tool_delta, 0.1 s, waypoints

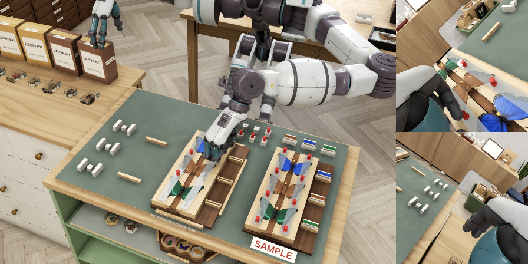R -329 755 1367, 0 100 0, -38 0 -93, 119, tips 21 -14 152, 30 130 154, 6 130 155. L 69 926 914, 9 100 2, 66 -8 75, 6, tips 24 -38 134, 27 -76 133, 9 -54 92. Base. Camera 988, 0 67 74, 100 0 0

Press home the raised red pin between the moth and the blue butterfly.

R500501500t500500500i500500500 L500500509499500500501t500500500i499496504m500499499 B500500500
